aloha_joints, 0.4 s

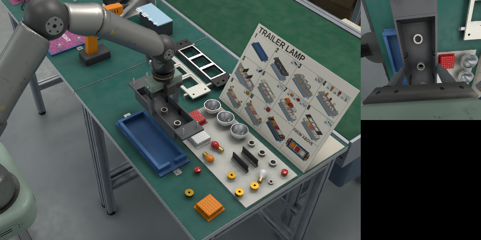R joints -6 40 -8 90 7 51 -94, 614 6 114, 0 0 -100, 100 -1 0, 79. Torso joints 516. Base. Camera 33 -871 1089, 42 57 -70, 81 -59 1
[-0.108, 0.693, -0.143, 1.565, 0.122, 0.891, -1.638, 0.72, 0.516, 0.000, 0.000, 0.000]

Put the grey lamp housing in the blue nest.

[-0.040, 0.718, -0.137, 1.538, 0.119, 0.892, -1.697, 0.63, 0.516, 0.000, 0.000, 0.000]
